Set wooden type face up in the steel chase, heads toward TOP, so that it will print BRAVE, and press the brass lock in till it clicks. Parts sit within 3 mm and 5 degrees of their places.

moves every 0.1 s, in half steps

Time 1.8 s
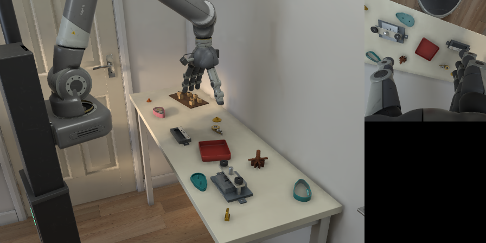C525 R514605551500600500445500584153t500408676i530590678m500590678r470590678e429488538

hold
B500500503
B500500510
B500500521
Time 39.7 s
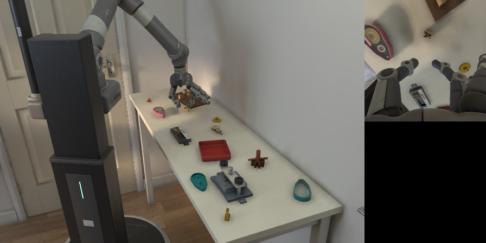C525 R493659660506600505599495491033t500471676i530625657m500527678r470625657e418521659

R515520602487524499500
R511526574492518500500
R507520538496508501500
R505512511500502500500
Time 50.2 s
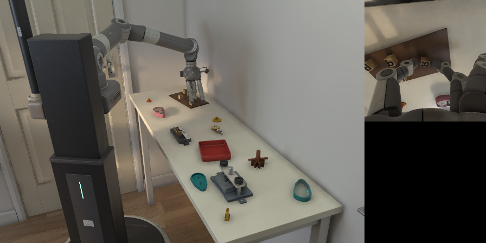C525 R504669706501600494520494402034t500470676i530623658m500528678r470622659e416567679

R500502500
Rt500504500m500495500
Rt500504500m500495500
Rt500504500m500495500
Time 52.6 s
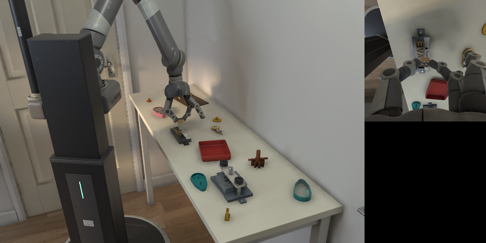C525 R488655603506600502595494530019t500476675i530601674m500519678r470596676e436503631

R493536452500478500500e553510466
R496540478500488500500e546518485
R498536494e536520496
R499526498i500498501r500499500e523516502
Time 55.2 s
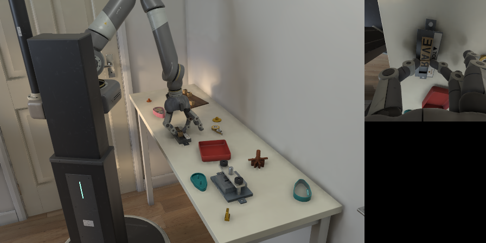C525 R487668600505600503592494540024t500475675i530599675m500521678r470594676e451510626

R501488502t500494501i500512492m500506500r500515492
R500474506500502500500t500497501i500519488r500517491
R500466529500516500500i500520487r500517490
R502464558500532500500i500515489r500516489
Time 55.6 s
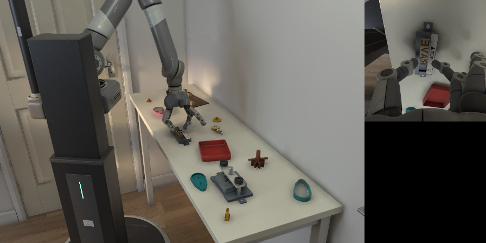C525 R487663603505600503594494535033t500470676i530616665m500527678r470609669e446507628

R502474580498544501500i500508493r500514489
R502486593498552501500r500511491
R504494601500556500500i500504496r500506495
R504498603500558500500
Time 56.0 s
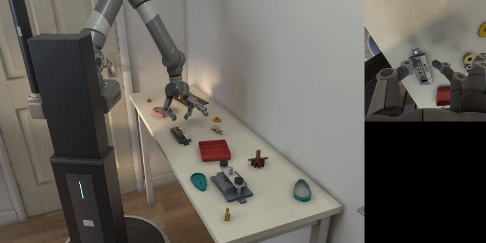C525 R488659622506600500600494497034t500470676i530621660m500527678r470623658e430510645

R505500607500560500500i500505496e428554583
R504502609500560500500e428560577
R503502612500562500500e434562567
R506500615502566499500i500501499e438566559
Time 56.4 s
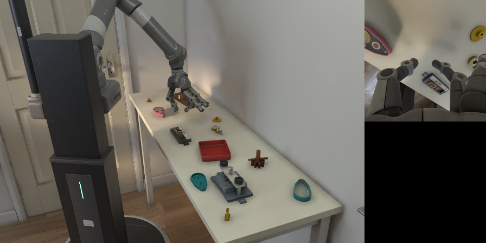C525 R489659647505600496588494452034t500470676i530625657m500527678r470624657e414524662

R505500621502568499500
R504502624502568499500
R505502621502568499500
R507500619502568499500
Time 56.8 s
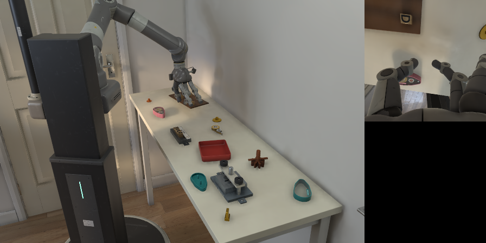C525 R490659674503600495551494414034t500470676i530625657m500527678r470624657e403540673

R505500621502570499500
R504500624502570499500
R505500621502568499500e506576521
R507500621502568499500
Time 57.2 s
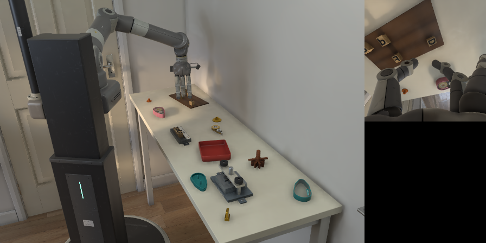C525 R491659701500600494500494400034t500470676i530625657m500527678r470624657e402557678

R507502621502568499500
R508500614502564499500
R508500608504560499500
R507506598504554499500
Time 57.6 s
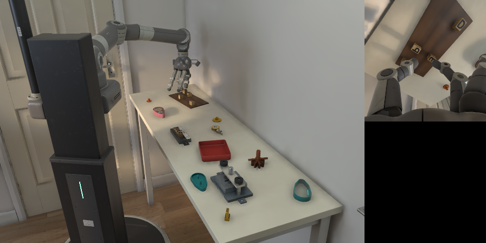C525 R492659727497600493452493413034t500470676i530625657m500527678r470624657e412571680

R507514583504548499500
R509516560504536499500
R506512529504518501500
R505506509
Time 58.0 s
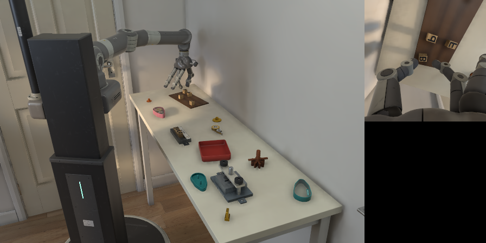C525 R493663741496600494430493429034t500470676i530625657m500527678r470624657e424580677

hold
R502498501502500499500
hold
hold
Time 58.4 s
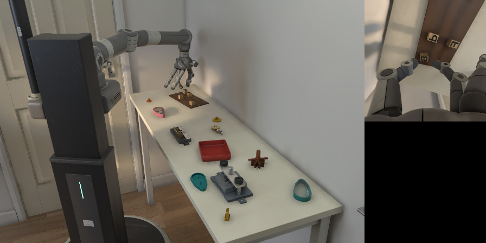C525 R493663741496600496430494429034t500470676i530625657m500527678r470624657e424579677

hold
hold
R502512499
R502522499
R502524499
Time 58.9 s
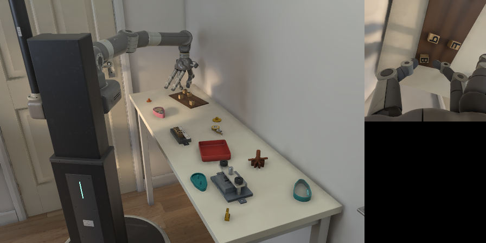C525 R493665741496600496430494429034t500470676i530625657m500527678r470624657e425581677

R500518500
R500512500
R500508500
hold
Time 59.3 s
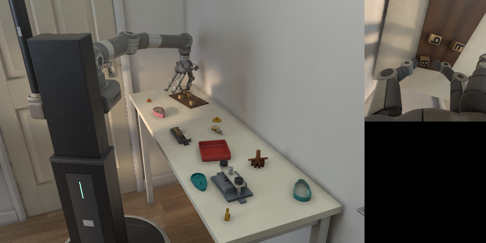C525 R493668741496600496430494429034t500470676i530625657m500527678r470624657e426582677

hold
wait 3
R500502500t500506500m500496500
hold
Rm500496500
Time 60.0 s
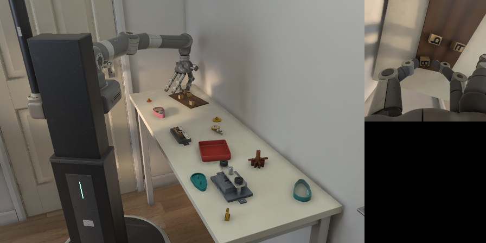C525 R493669741496600496430494429028t500474676i530625657m500525678r470624657e426583677

Rt500506500m500496500
Rt500506500m500496500
R502498499m500496500
R501486498t500502499m500497499
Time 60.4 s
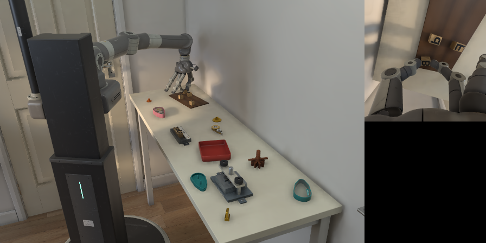C525 R493669741496600496430494429021t500478676i530625657m500523678r470624657e426583677

R500470494t500505498i500496503m500491497r500496504
R498456471500504500500t500508496i500493506m500485494r500493506e459470510
R497454445500506500500t500509496i500493506r500493506e437462514
R496466420500506500500t500510497i500492506m500485495r500492506
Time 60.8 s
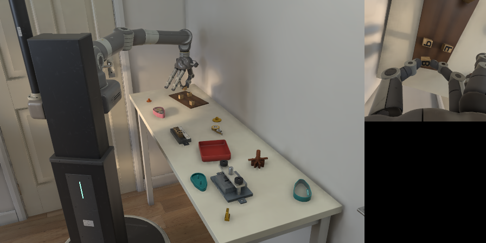C525 R493661735496600497428495431019t500479676i530619661m500521677r470619662e417576679

R497482403498508501500i500492506r500492506
R498492390498510501500i500492506r500492506
R498496382498510501500i500492505r500492505e451472502
R496500376498510501500i500492505r500492505
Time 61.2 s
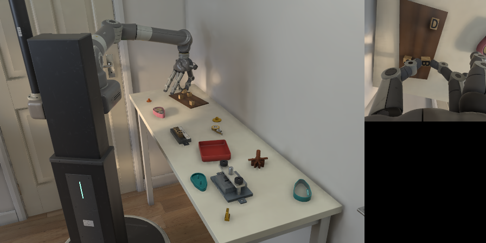C525 R492658711496600498424495436019t500479676i530610668m500521678r470610669e404568680

R498502376496512499500i500492505r500493504
R498500376496512501500i500492505r500492504
R498500376498510501500i500492504
R498500376498510501500i500495502r500494503e497482497
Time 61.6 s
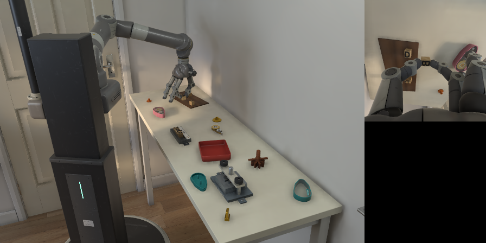C525 R492658684496600498418495442019t500479676i530601674m500521678r470601674e400561679

R498500376496512501500i500497501r500494503e503484497
R498500376498510501500i500496501e515482496
R498500376498510501500e524484495
R498500376498512501500e532486495
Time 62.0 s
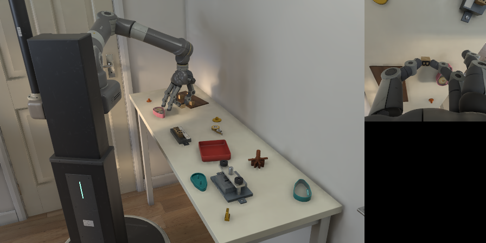C525 R491658656496600498414495449019t500479676i530595676m500521678r470595676e402557679

R498500378498512501500
R498500378498510501500
R498500376498510501500
R496500376498512501500
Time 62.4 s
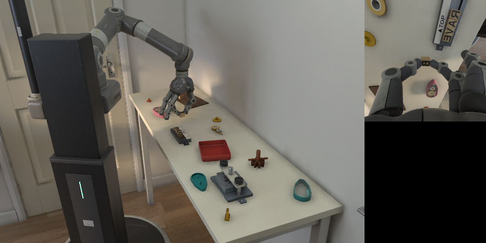C525 R490658628495600499410495457019t500479676i530594676m500521678r470595676e414553676

R496500378498512501500
R498502382498510501500e577500478
R499506386498510501500
R498514411498508501500
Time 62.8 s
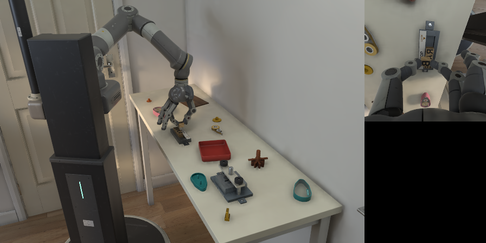C525 R489659601495600499407495465019t500479676i530594676m500521678r470595676e432552671

R497520447
R499522475498502499500
R500522492
R499518498
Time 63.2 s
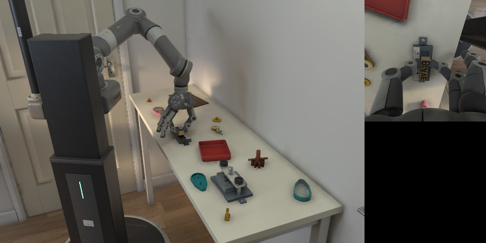C525 R489664594495600498406495467019t500479676i530594676m500521678r470595676e439555668

R501510502
hold
hold
hold
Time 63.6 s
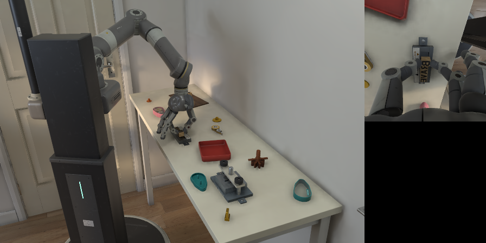C525 R489665594495600498406495467019t500479676i530594676m500521678r470595676e439556669

hold
hold
R502504501500502500500
R502506501
R502508501500502500500
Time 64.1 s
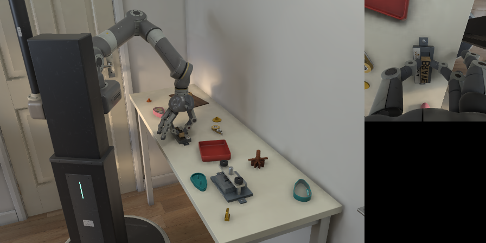C525 R489666594495600498406495468019t500479676i530594676m500521678r470595676e439557669

R500510500
R499508502
R499506502
R499504502
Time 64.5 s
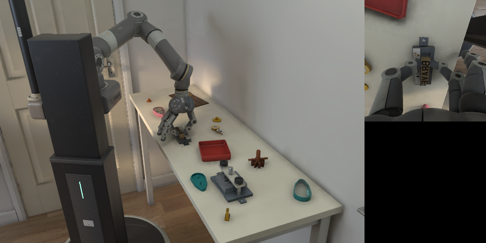C525 R489668595495600498405495468019t500479676i530594676m500521678r470595676e439558669

R499504504
R499502502
hold
hold
R500502500t500507497m500488496
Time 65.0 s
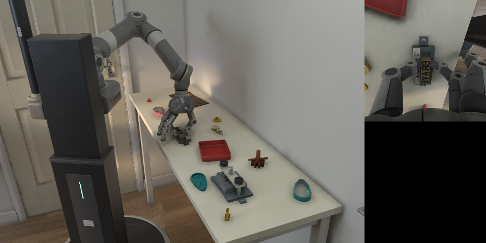C525 R489668595495600498405495468019t500479676i530594676m500521678r470595676e439559669

Rt500502499m500496499
Rt500499500m500501500
Rt500498500m500502500
Rt500496500m500503499
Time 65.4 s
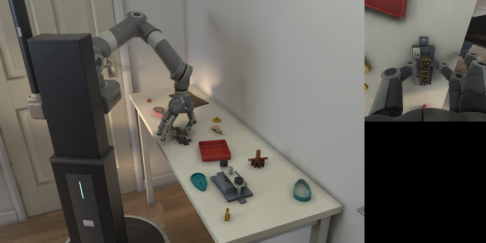C525 R489668595495600498405495468022t500479676i530594676m500524678r470595676e439559669

R500498500t500495500m500503499
R500482500t500490501i500514493m500505500r500514492
R500462500t500492500i500520489m500503500r500519489
R500442494501498502500t500495500r500520488
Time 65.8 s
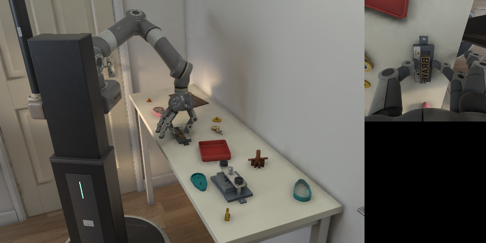C525 R489664595495600498405495468033t500472676i530605671m500528678r470605671e438555669

R505428480501496502500t500499500i500518488r500517488
R516432446500488500500i500511492r500512491
R527446411500480500500i500509493r500508493
R533470391500476500500i500504496
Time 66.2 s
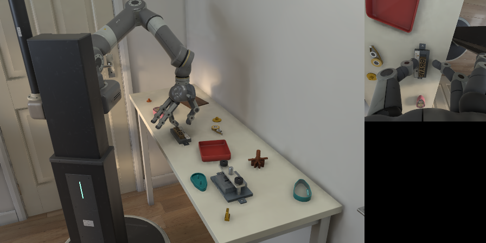C525 R492649584495600498409495460035t500470676i530621660m500528678r470622659e444543661

R534490380500474500500i500503497r500502498e598484422
R536498377498474501500e596492414
R536500377498474501500e588492406
R534500378500474500500e578494401
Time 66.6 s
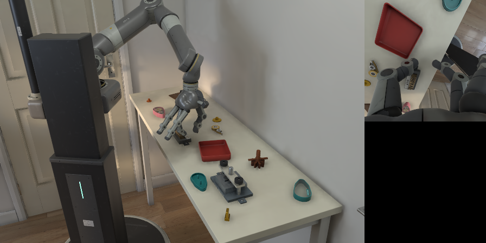C525 R500648557495600497419494442034t500470676i530624657m500528678r470624657e466540641

R535500376499474498500e569498399
R534500378498474499500
R534498378498472499500
R536500377499472498500
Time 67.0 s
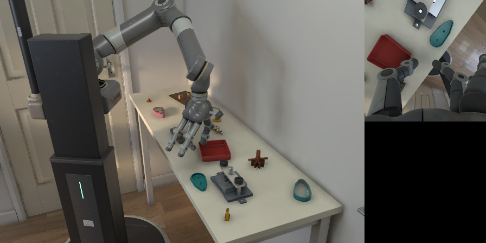C525 R507648529495600496433494426034t500470676i530624657m500528678r470624657e480539617

R536500377499474498500
R536500377498474499500
R536500379498474499500e526522393
R534502380499474498500e521530392
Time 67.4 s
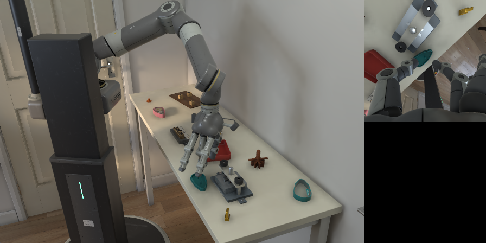C525 R515648501496600496450494414034t500470676i530624657m500528678r470624657e487542591

R536502377499474498500
R536504377499472498500
R535508382499474496500
R533534397499478496500
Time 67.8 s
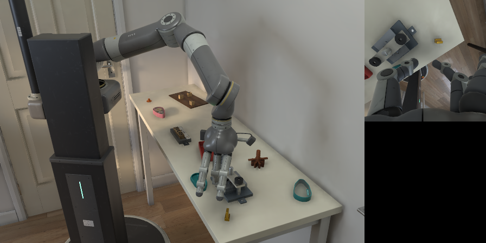C525 R522648474497600496469495405034t500470676i530624657m500528678r470624657e488550564

R526560418498482499500
R517560451498488499500
R510544483
R504522501
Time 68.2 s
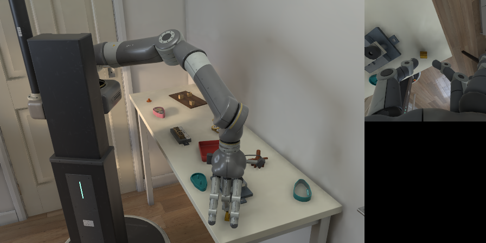C525 R526660461498600495478495403034t500470676i530624657m500528678r470624657e486561550

hold
R503502503499500498500
R501500502
hold
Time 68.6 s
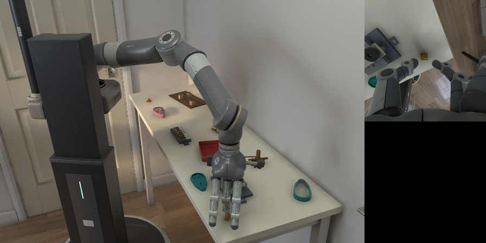C525 R526660461499600495478494403034t500470676i530624657m500528678r470624657e487561550

hold
hold
R500508500500498500500
R498516501
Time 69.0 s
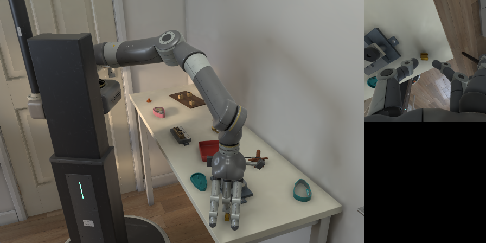C525 R526662461499600495479494402034t500470676i530624657m500528678r470624657e487562550

R498522501500498500500
R498522501
R500520500
R500516500
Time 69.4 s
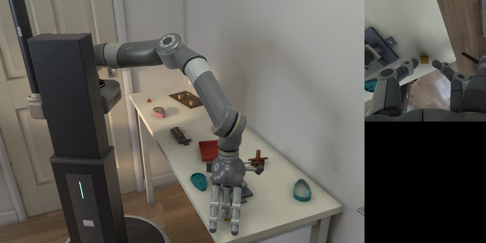C525 R526666461499600495479494402034t500470676i530624657m500528678r470624657e487564549

R501512502
R501508502
R500504500
hold
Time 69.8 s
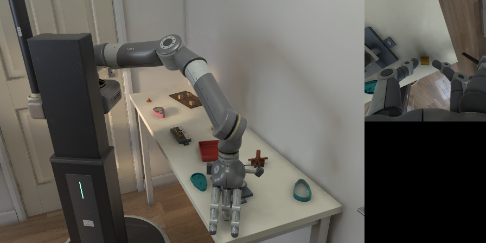C525 R526668461499600495479494402034t500470676i530624657m500528678r470624657e487565549

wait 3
Rt500505500m500496501
R500502500
Rt500505500m500496500
Rt500505500m500494500
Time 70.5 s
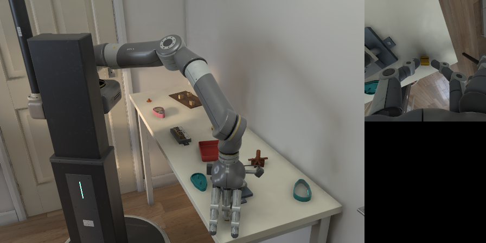C525 R526668461499600494479494402026t500475676i530624657m500524678r470624657e487565549

Rt500505500m500494500
R498494501t500505500
R499468502t500502500m500494500
R498436507500498500500t500505498i500499501m500492497r500499501e501466518
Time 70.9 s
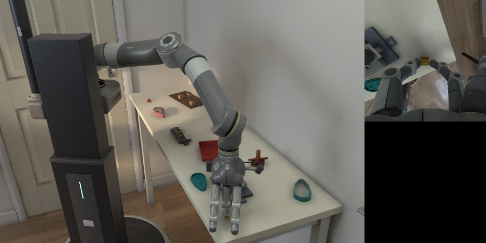C525 R526664462499600494480494402019t500478676i530624657m500520679r470624657e487563550

R492408529500486500500t500513494i500495504m500478490r500494505
R485398556500472500500t500522490i500493506m500467483r500493506
R475422588501460502500t500523489i500492506m500466482r500492506
R467458609501450502500t500523490i500492506r500492506
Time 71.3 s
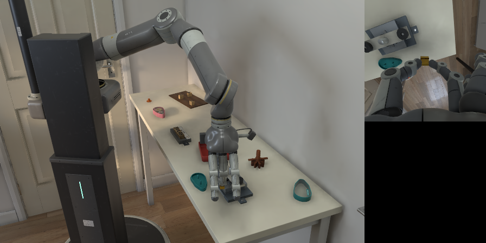C525 R522645476501600494504494400015t500480675i530617663m500518678r470617663e486545563

R466484620501444502500i500492506m500466482r500492506
R466496620501442502500i500492505r500492505
R466500620501442504500i500492505r500492505e463432575
R466500620501444504500i500492505r500492505e459436568
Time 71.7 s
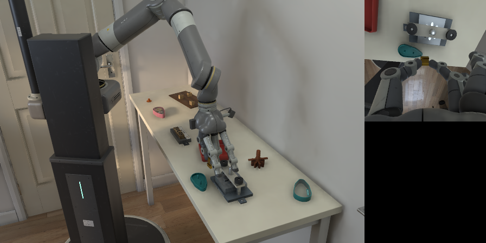C525 R515644503504600494546493412015t500480675i530608669m500518678r470608669e479526582

R466502622501444502500i500492505r500492505e451436560
R466500620501442502500i500492504r500492505e446438553
R465500618501444504500i500492504r500491504
R465500618501444502500i500493504r500494503
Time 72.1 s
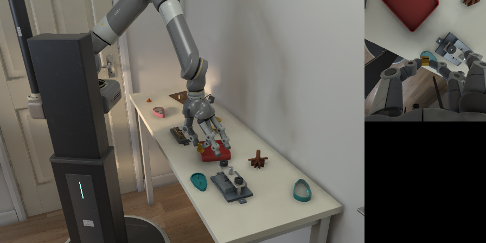C525 R507644530505600496580493440015t500480675i530599674m500518678r470598675e466512595

R466500620502444501500
R465498618502444501500r500498501
R467500618501444502500
R467500618501444502500
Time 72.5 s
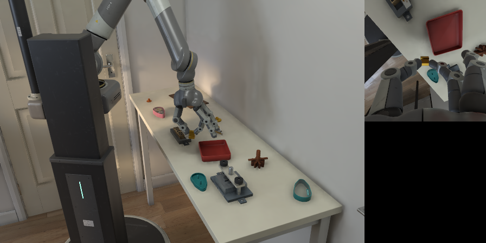C525 R500644557506600498598494480015t500480675i530595676m500518678r470595676e452500601

R467500618501446502500
R467502618501446502500
R468510613501446502500
R471520602502450501500
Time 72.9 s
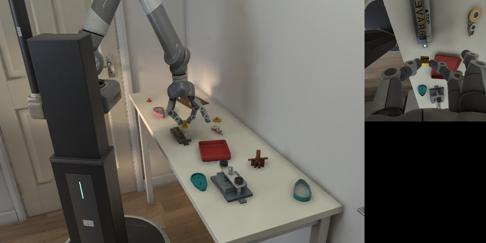C525 R492646582506600500597494522015t500480675i530595676m500518678r470595676e440495606

R479538573502466501500
R488550539502482499500
R496552516
R499546502
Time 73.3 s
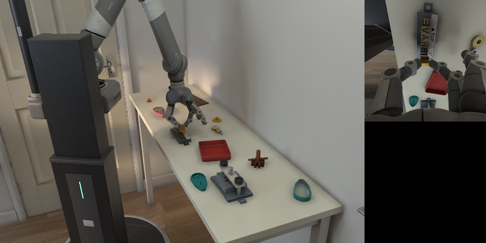C525 R490657591505600502594494534015t500480675i530595676m500518678r470595676e446498607

R499532498500500500500
R499516498
R500506500
hold
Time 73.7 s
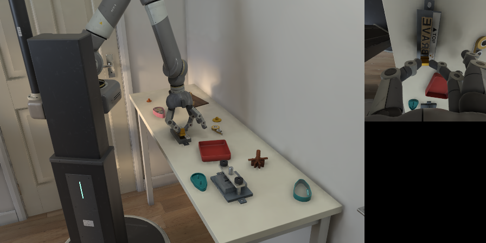C525 R490660590505600501594494535015t500480675i530595676m500518678r470595676e450501606

hold
hold
hold
R500502500500504500500
R500506500500506500500
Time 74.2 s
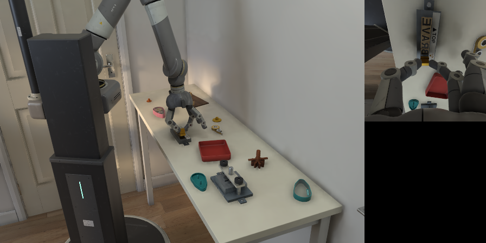C525 R490661590506600501594494533015t500480675i530595676m500518678r470595676e451501606

R500510500
R500512500500502500500
R501510502
R499508504e505506505
